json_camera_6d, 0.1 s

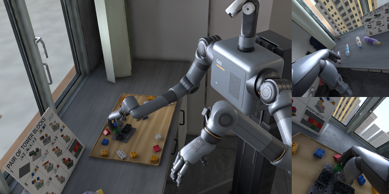R -168 181 1836, 6 82 57, -89 -21 40, 23, tips 16 26 123, 25 66 125, 6 65 124, -13 42 57. L 145 238 1065, 7 81 58, 91 -29 31, 96, tips 17 13 122, 29 -106 123, 6 -107 125, -18 -107 121. Base. Camera 1240, -7 -82 -58
{"right": {"position": [-0.168, 0.181, 1.836], "rotation": [-0.445, 0.532, -0.720, -0.894, -0.211, 0.396], "gripper": 0.023, "thumb": [0.016, 0.026, 0.123], "index": [0.025, 0.066, 0.125], "middle": [0.006, 0.065, 0.124], "ring": [-0.013, 0.042, 0.057]}, "left": {"position": [0.145, 0.238, 1.065], "rotation": [-0.417, -0.501, 0.758, 0.906, -0.293, 0.306], "gripper": 0.096, "thumb": [0.017, 0.013, 0.122], "index": [0.029, -0.106, 0.123], "middle": [0.006, -0.107, 0.125], "ring": [-0.018, -0.107, 0.121]}, "base": [0.000, 0.000, 0.000]}

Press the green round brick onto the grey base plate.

{"right": {"position": [-0.166, 0.182, 1.836], "rotation": [-0.441, 0.526, -0.727, -0.896, -0.210, 0.392], "gripper": 0.008, "thumb": [0.020, 0.057, 0.111], "index": [0.024, 0.047, 0.118], "middle": [0.006, 0.050, 0.117], "ring": [-0.013, 0.042, 0.057]}, "left": {"position": [0.145, 0.238, 1.065], "rotation": [-0.417, -0.501, 0.758, 0.906, -0.293, 0.305], "gripper": 0.096, "thumb": [0.017, 0.013, 0.122], "index": [0.029, -0.106, 0.123], "middle": [0.006, -0.107, 0.125], "ring": [-0.018, -0.107, 0.121]}, "base": [0.000, 0.000, 0.000]}
